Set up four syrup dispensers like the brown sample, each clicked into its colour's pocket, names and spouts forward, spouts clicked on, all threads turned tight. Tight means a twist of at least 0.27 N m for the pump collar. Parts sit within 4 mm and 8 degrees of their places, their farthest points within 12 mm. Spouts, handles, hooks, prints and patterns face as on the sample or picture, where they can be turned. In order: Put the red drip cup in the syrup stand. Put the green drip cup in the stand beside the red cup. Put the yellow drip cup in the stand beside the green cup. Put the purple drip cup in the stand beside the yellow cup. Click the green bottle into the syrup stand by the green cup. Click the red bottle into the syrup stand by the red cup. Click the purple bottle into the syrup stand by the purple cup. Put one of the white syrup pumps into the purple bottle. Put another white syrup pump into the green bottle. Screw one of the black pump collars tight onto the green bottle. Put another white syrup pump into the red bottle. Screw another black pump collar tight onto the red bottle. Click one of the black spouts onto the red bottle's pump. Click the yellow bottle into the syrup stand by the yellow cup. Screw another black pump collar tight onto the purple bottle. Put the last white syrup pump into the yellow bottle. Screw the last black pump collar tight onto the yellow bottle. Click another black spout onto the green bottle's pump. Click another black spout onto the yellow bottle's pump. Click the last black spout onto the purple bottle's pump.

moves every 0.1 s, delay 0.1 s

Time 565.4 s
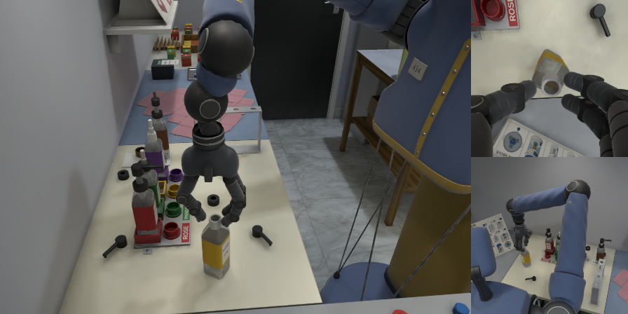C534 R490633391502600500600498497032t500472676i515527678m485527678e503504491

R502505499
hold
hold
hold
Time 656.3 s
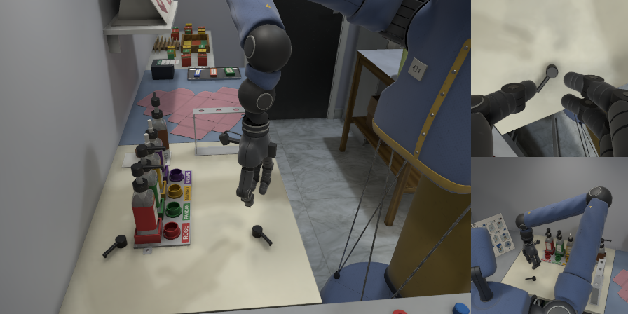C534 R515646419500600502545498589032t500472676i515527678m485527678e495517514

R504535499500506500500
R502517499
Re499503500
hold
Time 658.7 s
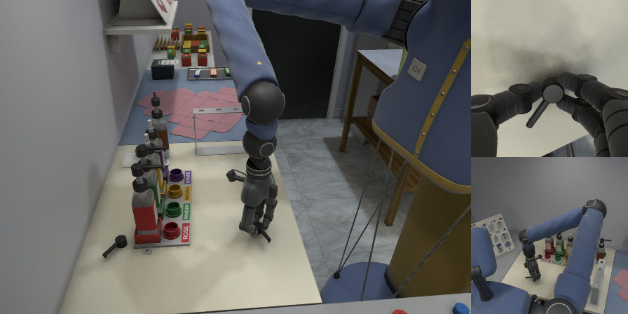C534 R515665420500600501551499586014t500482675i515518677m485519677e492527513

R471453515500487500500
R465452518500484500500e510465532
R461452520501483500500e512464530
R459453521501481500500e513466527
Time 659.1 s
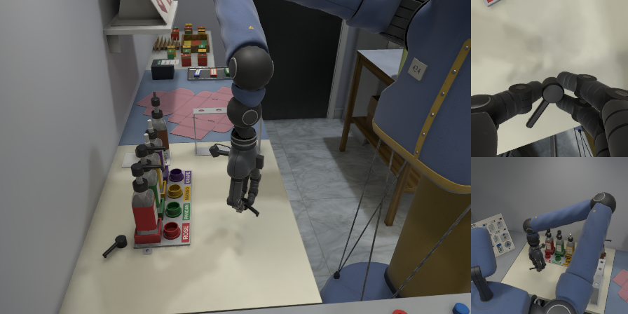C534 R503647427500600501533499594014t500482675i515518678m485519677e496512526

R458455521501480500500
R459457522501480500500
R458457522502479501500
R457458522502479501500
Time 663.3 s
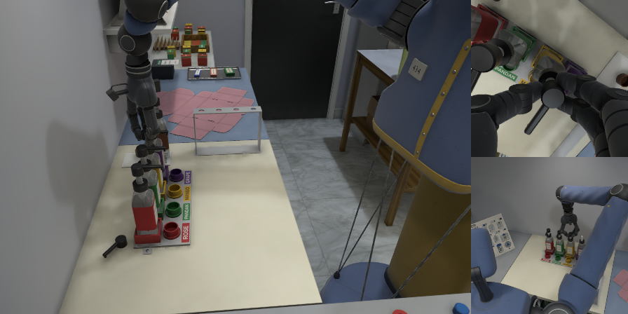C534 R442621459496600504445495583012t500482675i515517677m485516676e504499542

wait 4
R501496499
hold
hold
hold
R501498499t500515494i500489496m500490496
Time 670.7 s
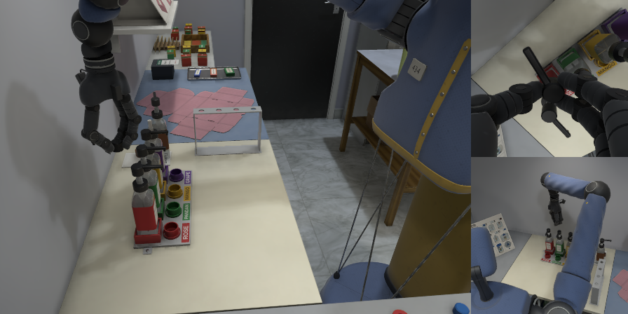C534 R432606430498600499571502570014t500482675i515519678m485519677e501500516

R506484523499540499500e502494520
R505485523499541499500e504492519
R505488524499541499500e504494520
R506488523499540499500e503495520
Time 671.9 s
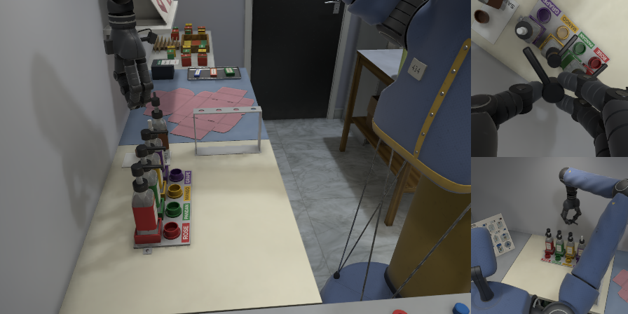C534 R437594462498600497554498416014t500482675i515519678m485519677e509491548

R507505528499541499500e501512528
R506512527499541498500e498519529
R506519526500541498500e499516524
R505525524500540498500e500513521
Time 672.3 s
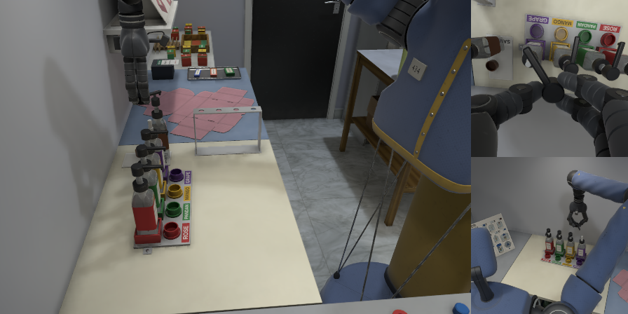C534 R440599474498600496498496400014t500482675i515519678m485519677e510496561

R505527521499537499500e499516521
R505525514499530499500e497520518
R504520509499522499500
R502511503500511500500
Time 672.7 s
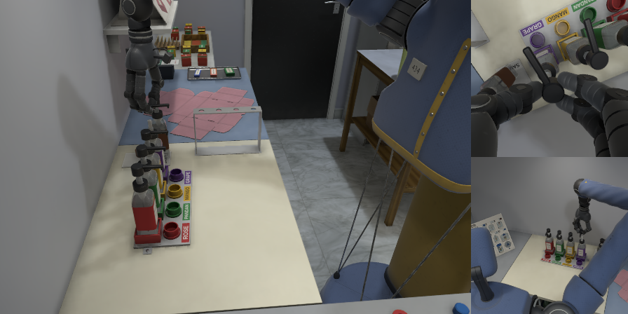C534 R441610481498600496455495411014t500482675i515519678m485519677e510502568

R501503500500504500500
hold
hold
R502498500
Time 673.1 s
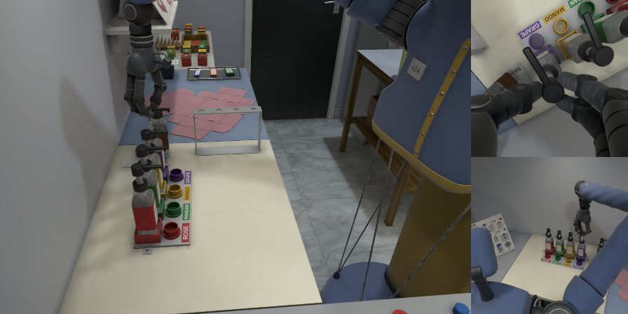C534 R441611481498600496452495412014t500482675i515519678m485519677e510503568

hold
hold
R502498499
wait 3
R500504501
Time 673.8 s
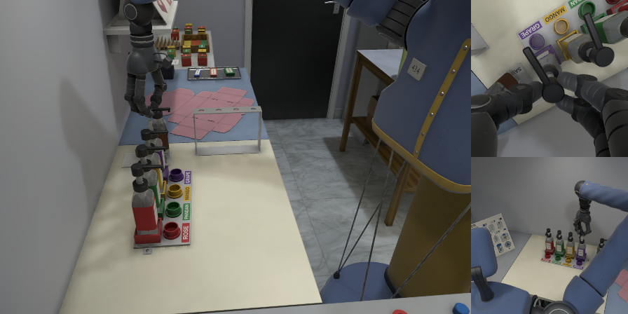C534 R441611481498600496452495412014t500482675i515519678m485519677e510503569

R499510502501499500500
R500513501
R501511499
R501506499
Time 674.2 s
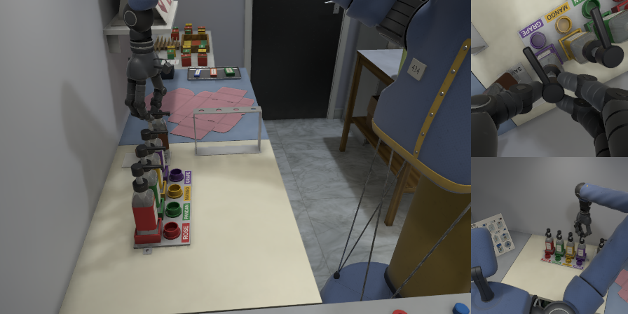C534 R440616481498600496453496412014t500482675i515519677m485519677e509505568

hold
hold
hold
R502507500
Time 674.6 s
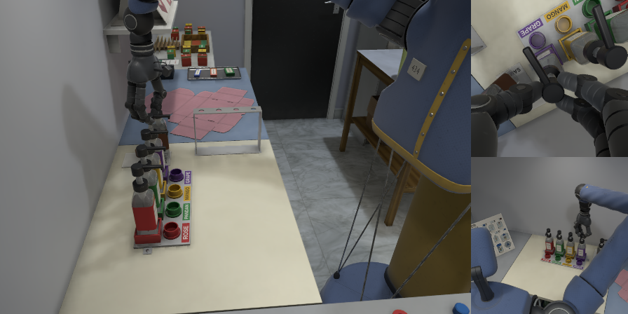C534 R440617481498600496453496412014t500482675i515519677m485519677e508506568

R502515500e496507498
R502517500e496508499
R502517500t500526487i500478491m500479492
R501517500
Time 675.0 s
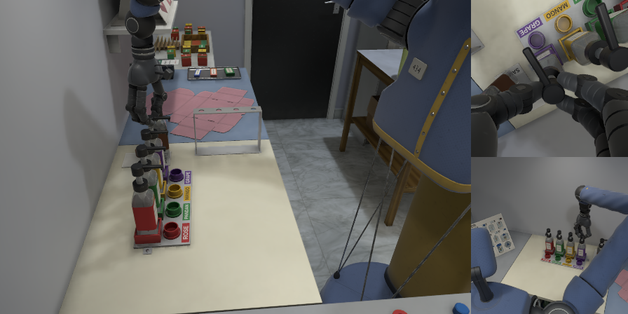C534 R440621481498600496453495412012t500483674i515517676m485518676e508507568

hold
hold
R501502500
R501495500501500500500
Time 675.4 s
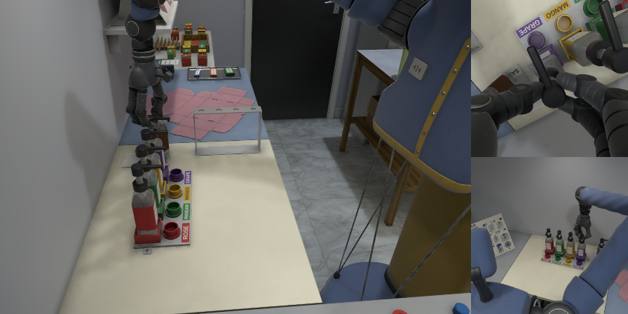C534 R440621481498600496453495412012t500483674i515517676m485518676e508507568

R502495500
R502495500
hold
hold
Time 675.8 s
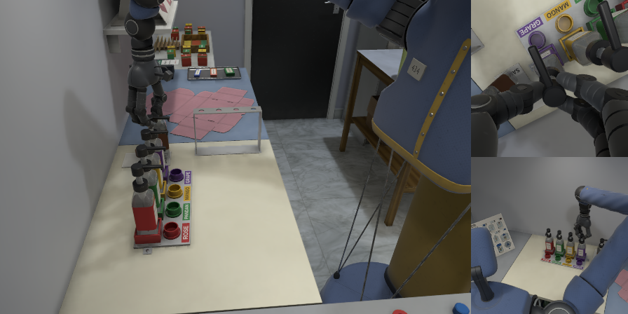C534 R440620481498600497453496412012t500483674i515517677m485518677e508507568

hold
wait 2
R501497499
hold
hold
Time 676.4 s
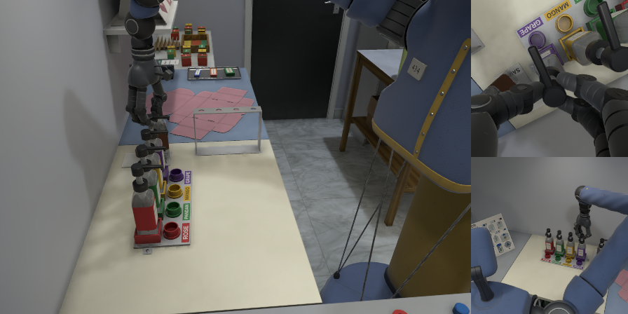C534 R440619481498600497453496412012t500483674i515517677m485518677e508506568

R502498500
hold
hold
R501496500
R501494499
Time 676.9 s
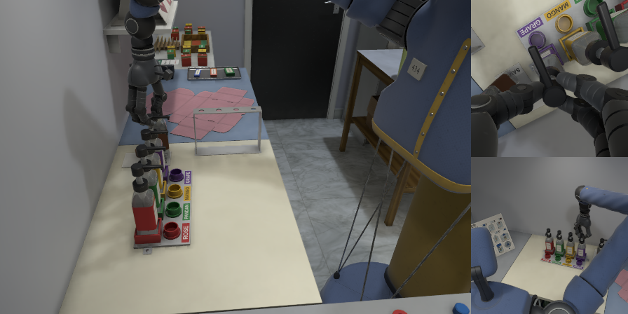C534 R440619481498600497453496412012t500483674i515517677m485519677e508506568

R502494499
hold
hold
hold
R501510500
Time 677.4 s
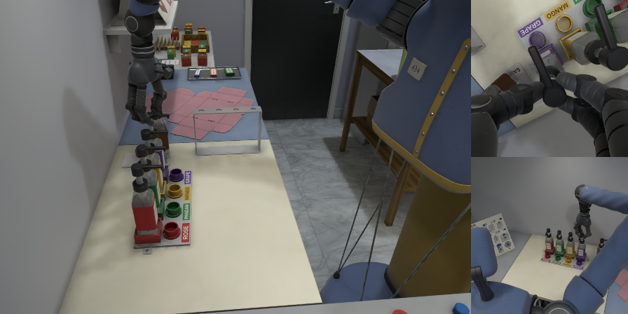C534 R440618481498600497453496412012t500483674i515517677m485519677e508506568

R501520500
R501521500
R502519500e495510498
R501519500
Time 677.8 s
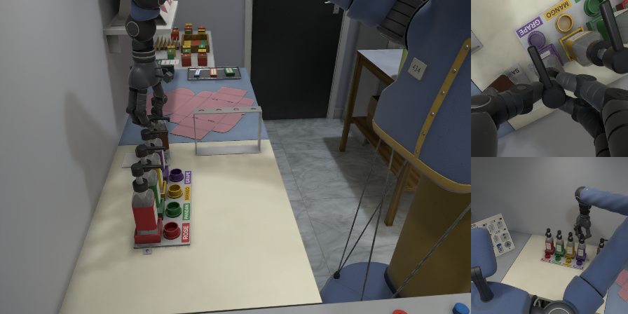C534 R440622481497600496453495412012t500483674i515517676m485518676e507509568

R501514500
Rt500517492i500487495m500486495
Rt500516493i500488496m500487496
R500500498t500514494i500489496m500488496
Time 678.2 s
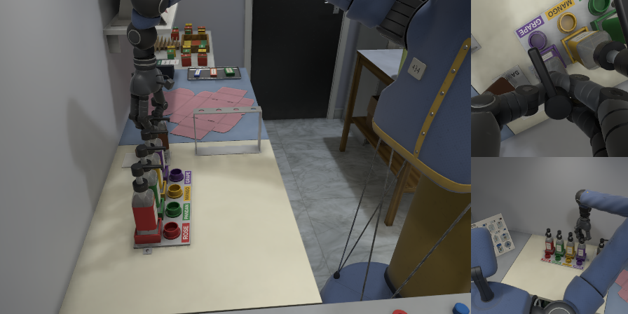C534 R441626482498600497453496412000t500492671i515508674m485510674e507510568

R500497498i500490496m500489496
R500495498t500512495i500492497m500491497
R500495498t500510496i500494497m500493497
Rt500509497i500495498m500494498
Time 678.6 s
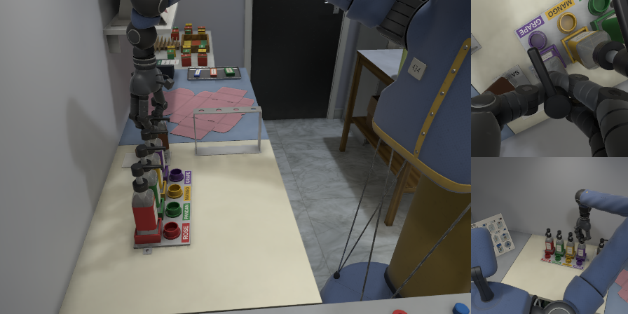C534 R440626482498600497453497412000t500491672i515508675m485510675e507510568

Rt500507497i500496498m500496498
Rt500506498i500497499m500497499
Rt500504499i500498499m500498499
Rt500503499i500499499
Rt500502499i500500499m500499499
hold
Rt500501500i500500499m500500499
R500497498i500499500m500499500
R500498498t500499500i500501500m500501500
R500497498t500498500i500502500m500502500
R500495498t500496500i500504500m500504500
R501488498t500495501i500506501m500506501
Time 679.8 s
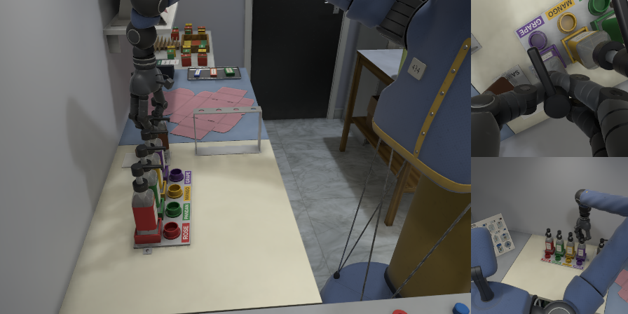C534 R440626482498600497453497412000t500488673i515510675m485512675e506510568

R501479498t500483503i500519502m500517502
R501468499t500474503i500527502m500525502
R502457499t500475502i500525500m500524500e508480497
R504448499501500499500t500490501i500511500m500510500e510475494
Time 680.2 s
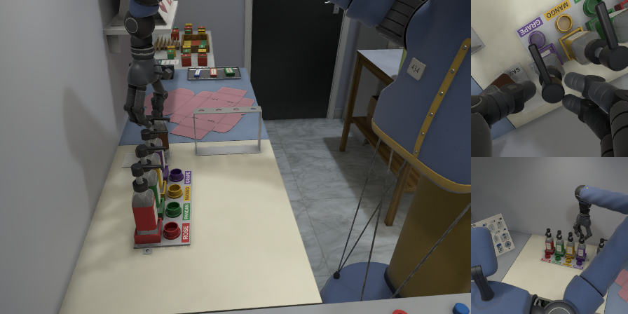C534 R440614482498600497453496412051t500463676i515536678m485536678e509504568

R506441499t500500501i500500501m500500501e511472492
R510436499502500499500i500496501m500496501e513470493
R518440500t500502500i500496500e515469495
R533459501502500499500i500498500m500498500e522465501
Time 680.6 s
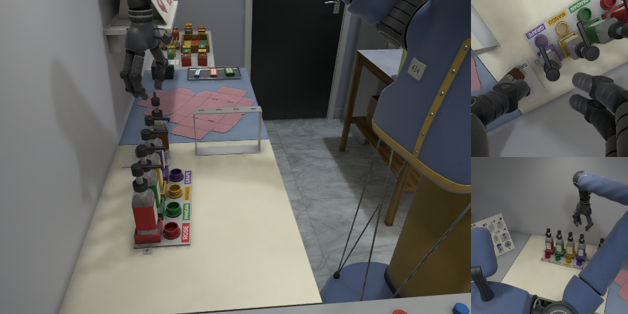C534 R445590482498600498453498412052t500462677i515537678m485537678e516491567

R544482502e526464505
R536503502501500499500e515481505
R518516501501500499500e500501503
R505516500e494508500
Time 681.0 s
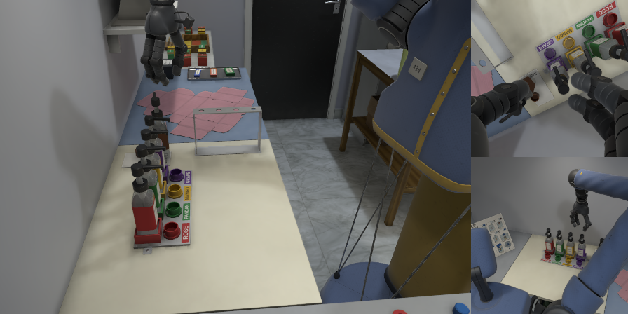C534 R458588483499600500453499412050t500463677i515536678m485536678e523481569

R501507499
hold
hold
hold
